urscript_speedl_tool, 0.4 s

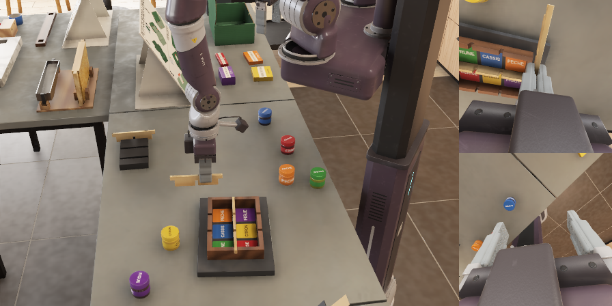R 113 626 1555, 0 100 0, 49 0 87, 94. L -65 793 1021, -1 100 1, -6 -1 100, 5. Base. Camera 1707, -1 58 82, 100 1 0

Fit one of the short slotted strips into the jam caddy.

speedl(in_tool([-0.001, 0.000, 0.000, 0.00, 0.00, 0.00]), a=5) # right
rq_move(0) # right
speedl(in_tool([-0.131, -0.192, 0.006, 0.01, 0.00, 0.06]), a=5) # left
rq_move(255) # left
set_base([0.000, 0.000, 0.000])
